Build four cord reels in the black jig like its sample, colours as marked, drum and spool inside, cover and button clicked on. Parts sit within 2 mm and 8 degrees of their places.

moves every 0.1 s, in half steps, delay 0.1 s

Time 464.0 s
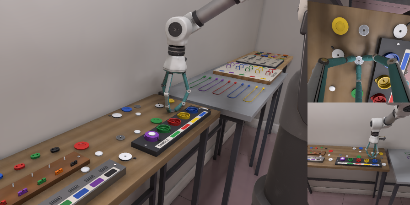C520 R521590478500600500555500416019t500485699i515509699m486508699e590464455

R502492496t500505499i493496498m506496498
R502484496i492495497m508495497
R502472496t500507498i491494497m509494497
R502458496t500508497i489494496m511494496
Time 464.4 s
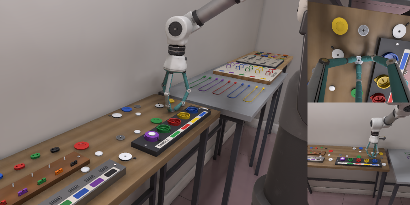C520 R521589477500600500555500416014t500487698i512507698m488507698e591463455

R512446492t500510497i488493495m512493495
R527440487t500511497i487492495m513492495
R548446478t500512496i485491494m515491494
R567462471
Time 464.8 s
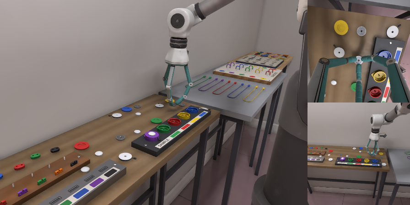C520 R523582477500600500555500416014t500487698i512507698m488507698e595460455

R578482466
R581500464
R568510468
R544518479
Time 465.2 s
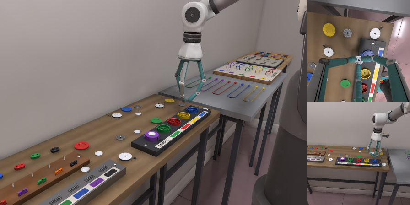C520 R535578472500600501555501416014t500487698i512507698m488507698e607455453

R518516488
R506510494
hold
hold
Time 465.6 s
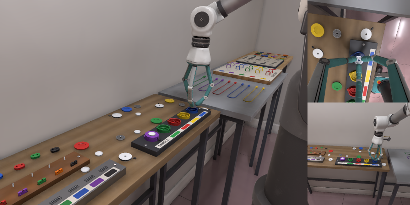C520 R540580470500600500555500416014t500487698i512507698m488507698e610455451

hold
hold
R499502498
R499508498
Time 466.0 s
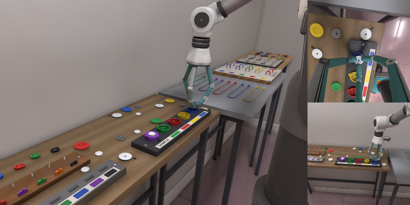C520 R540581470500600500555500416014t500487698i512507698m488507698e610455451

R499512498
R499514498
R501510497
R501508497
